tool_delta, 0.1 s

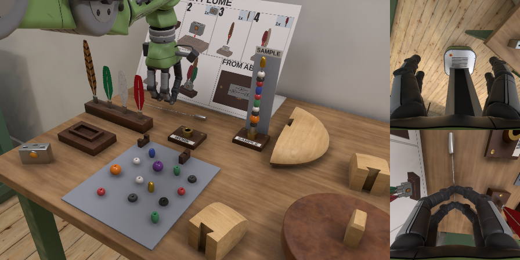R -63 360 732, 3 100 4, -41 5 -91, 0, tips 18 -5 146, 18 6 147, -18 4 146, -18 -6 147. L -516 279 467, 0 100 0, 100 0 5, 126, tips 18 74 147, 18 -74 147, -18 -74 147, -18 74 147. Base. Camera 405, 2 53 85, 100 -3 0

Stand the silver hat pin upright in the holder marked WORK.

R544504497498505499500t500509496i500485493m500487494r500514493 L500500500 B500500500
